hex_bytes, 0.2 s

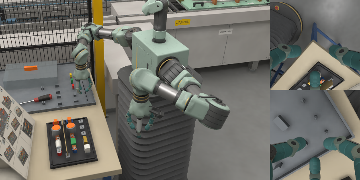R -278 1087 1619, -1 100 2, 63 2 -78, 31, tips 0 -24 147, 20 12 146, -20 12 146. L 40 870 1021, 0 100 1, -9 1 -100, 48, tips 0 32 146, 28 -16 146, -28 -16 147. Base. Camera 2027, 1 56 83, 100 -3 0

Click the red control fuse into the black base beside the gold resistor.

80A5A98177DF8099C0C70800800800800800800800800800800800800800800800A95800800800800800800800800800800800800
